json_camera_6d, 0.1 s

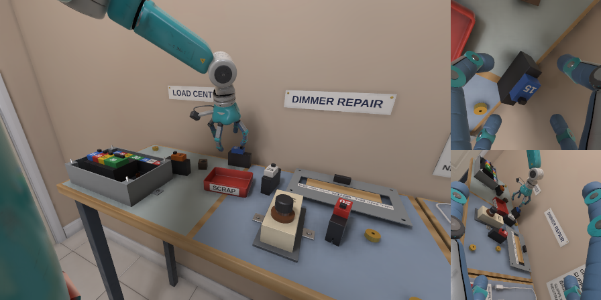R 400 5 -52, -64 -22 74, 76 -28 58, 126, tips 0 -73 123, 72 0 123, 0 72 123, -72 0 123. L 10 -36 614, 9 74 66, -88 -26 41, 81, tips 0 47 123, 47 0 123, 0 -47 123, -47 0 123. Base. Head 48 22. Camera 1151, 0 -93 -37
{"right": {"position": [0.400, 0.005, -0.052], "rotation": [-0.080, -0.934, -0.349, 0.763, -0.283, 0.581], "gripper": 0.126, "thumb": [0.000, -0.073, 0.123], "index": [0.072, 0.000, 0.123], "middle": [0.000, 0.072, 0.123], "ring": [-0.072, 0.000, 0.123]}, "left": {"position": [0.010, -0.036, 0.614], "rotation": [-0.475, 0.616, -0.628, -0.875, -0.256, 0.410], "gripper": 0.081, "thumb": [0.000, 0.047, 0.123], "index": [0.047, 0.000, 0.123], "middle": [0.000, -0.047, 0.123], "ring": [-0.047, 0.000, 0.123]}, "base": [0.000, 0.000, 0.000], "head": [0.839, 0.382]}

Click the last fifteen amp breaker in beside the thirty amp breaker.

{"right": {"position": [0.400, 0.005, -0.053], "rotation": [-0.081, -0.933, -0.350, 0.763, -0.284, 0.581], "gripper": 0.126, "thumb": [0.000, -0.073, 0.123], "index": [0.072, 0.000, 0.123], "middle": [0.000, 0.072, 0.123], "ring": [-0.072, 0.000, 0.123]}, "left": {"position": [0.034, -0.037, 0.620], "rotation": [-0.349, 0.678, -0.647, -0.928, -0.152, 0.341], "gripper": 0.081, "thumb": [0.000, 0.046, 0.122], "index": [0.047, 0.000, 0.123], "middle": [0.000, -0.047, 0.123], "ring": [-0.047, 0.000, 0.123]}, "base": [0.000, 0.000, 0.000], "head": [0.839, 0.382]}
